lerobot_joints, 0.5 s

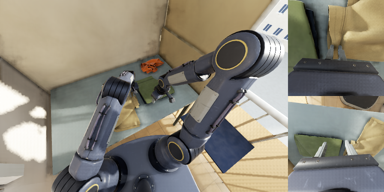R joints -11 18 -16 126 -24 28 -6, 386 -231 932, 17 6 -98, -35 94 0, 60. L joints -45 80 -36 61 22 56 23, 543 -82 826, 0 0 -100, -7 100 0, 14. Torso joints 539. Base. Camera 41 -24 1541, 54 -17 -83, -31 -95 0
{"right_j1.pos": -10.7, "right_j2.pos": 17.8, "right_j3.pos": -16.3, "right_j4.pos": 126.0, "right_j5.pos": -23.6, "right_j6.pos": 27.6, "right_j7.pos": -6.3, "right_grip.pos": 54, "left_j1.pos": -44.7, "left_j2.pos": 80.0, "left_j3.pos": -35.6, "left_j4.pos": 61.3, "left_j5.pos": 22.3, "left_j6.pos": 55.7, "left_j7.pos": 22.7, "left_grip.pos": 13, "t1.pos": 538.8, "forward.pos": 0.0, "left.pos": 0.0, "turn_left.pos": 0.0}

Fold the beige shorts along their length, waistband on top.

{"right_j1.pos": -10.7, "right_j2.pos": 17.8, "right_j3.pos": -16.3, "right_j4.pos": 126.0, "right_j5.pos": -23.6, "right_j6.pos": 27.6, "right_j7.pos": -6.3, "right_grip.pos": 54, "left_j1.pos": -46.9, "left_j2.pos": 81.3, "left_j3.pos": -34.0, "left_j4.pos": 65.6, "left_j5.pos": 23.0, "left_j6.pos": 50.8, "left_j7.pos": 24.0, "left_grip.pos": 13, "t1.pos": 538.8, "forward.pos": 0.1, "left.pos": -0.1, "turn_left.pos": 0.0}
